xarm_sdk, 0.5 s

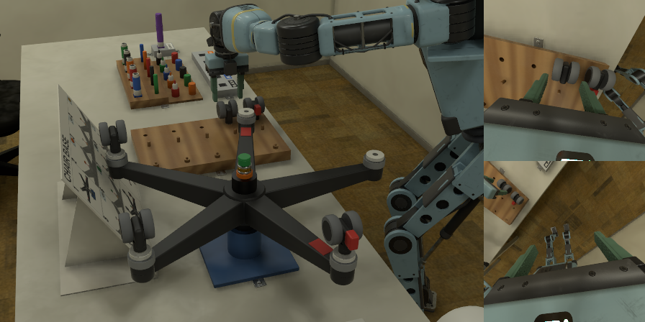R 402 -159 455, 0 0 -100, 0 -100 0, 110. L 603 141 84, 0 0 -100, -86 -52 0, 61. Base. Camera 168 1633 803, 22 -83 -52, -97 -25 0
right.set_servo_cartesian([401.6, -158.8, 454.7, 180.0, -0.1, 0.0])
right.set_gripper_position(850)
left.set_servo_cartesian([602.7, 140.5, 83.7, 179.9, 0.3, -58.9])
left.set_gripper_position(473)
base.move(0.0, 0.0, 0.0)

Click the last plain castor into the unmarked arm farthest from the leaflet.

right.set_servo_cartesian([401.8, -158.8, 454.5, 180.0, -0.1, 0.0])
left.set_servo_cartesian([602.7, 140.6, 36.0, 179.9, 0.3, -58.9])
base.move(0.1, 0.2, 0.0)
